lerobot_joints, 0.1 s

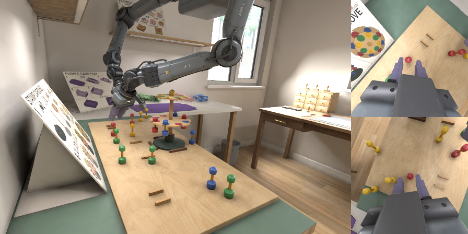R joints 60 51 -124 86 -29 17 4, 275 -267 111, -26 47 -84, 87 50 0, 34. L joints -2 -6 -30 75 -16 -48 -18, 390 -97 111, 26 -46 -85, -87 -49 0, 34. Torso joints 774. Base. Camera 572 731 335, -50 -83 -25, -87 50 6
{"right_j1.pos": 60.0, "right_j2.pos": 50.7, "right_j3.pos": -123.9, "right_j4.pos": 86.3, "right_j5.pos": -29.4, "right_j6.pos": 17.0, "right_j7.pos": 3.6, "right_grip.pos": 36, "left_j1.pos": -1.9, "left_j2.pos": -5.8, "left_j3.pos": -29.5, "left_j4.pos": 75.0, "left_j5.pos": -16.0, "left_j6.pos": -47.7, "left_j7.pos": -18.0, "left_grip.pos": 36, "t1.pos": 774.1, "forward.pos": 0.0, "left.pos": 0.0, "turn_left.pos": 0.0}

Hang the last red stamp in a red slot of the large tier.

{"right_j1.pos": 57.0, "right_j2.pos": 48.3, "right_j3.pos": -123.3, "right_j4.pos": 83.7, "right_j5.pos": -27.6, "right_j6.pos": 16.4, "right_j7.pos": 3.8, "right_grip.pos": 36, "left_j1.pos": 0.5, "left_j2.pos": -6.9, "left_j3.pos": -30.9, "left_j4.pos": 68.9, "left_j5.pos": -13.7, "left_j6.pos": -44.1, "left_j7.pos": -18.9, "left_grip.pos": 36, "t1.pos": 774.1, "forward.pos": -0.1, "left.pos": 0.2, "turn_left.pos": 0.0}
